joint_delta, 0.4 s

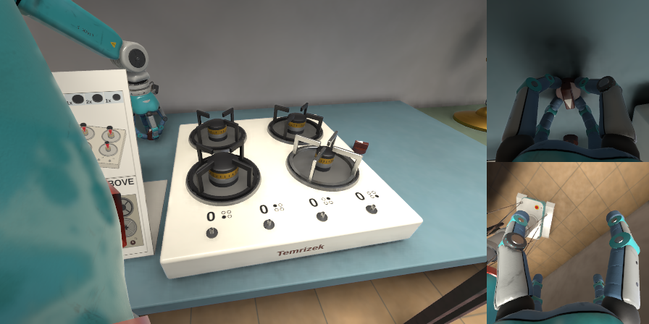R joints 91 103 -77 134 -70 86 -11, 304 -368 347, 1 1 -100, -49 -87 -1, 126, tips 0 -73 123, 72 0 123, 0 72 123, -72 0 123. L joints 4 86 -44 74 -82 51 -15, 259 683 15, -1 0 -100, 100 3 -1, 29, tips 0 22 122, 21 0 122, 0 -20 122, -21 0 122. Torso joints 533. Base. Head 52 38. Camera 129 68 340, 49 62 -61, 78 -62 0

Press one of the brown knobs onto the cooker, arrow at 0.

L500500500500500500500483t500471480i459500464m500540465r541500466 B500500500 E499500
